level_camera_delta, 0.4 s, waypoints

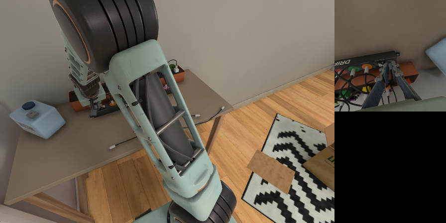R -349 499 529, -32 84 44, -82 -2 -57, 11. Base. Camera 1348, 0 71 70, 100 0 0

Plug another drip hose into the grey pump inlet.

R496512496498529499489 B500500500
